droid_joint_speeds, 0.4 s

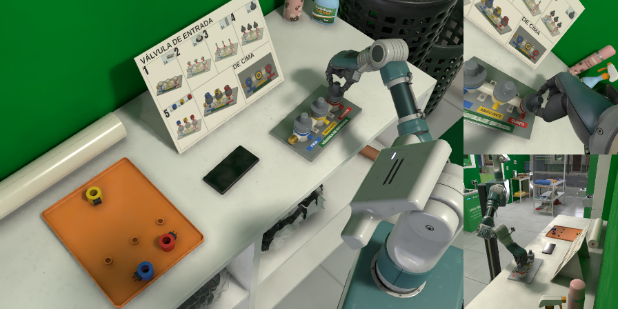R joints -15 44 63 83 54 -78 -27, 295 -692 1008, 3 -2 -100, 92 -38 4, 12, tips 13 28 124, 19 65 126, 7 45 69, -10 42 62, -22 41 56. Torso joints 812. Base. Camera 147 392 2127, 23 -54 -81, -91 -41 1

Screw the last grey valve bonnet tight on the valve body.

[0.00, 0.00, 0.00, 0.00, 0.00, 0.00, 0.00, 1.00, 0.001, 0.033, -0.002, 0.006, -0.032, -0.007, 0.000, 0.000, 0.000, 0.000, 0.000, 0.000, 0.000, 0.000, 0.000, 0.000, 0.000, 0.000, 0.000]
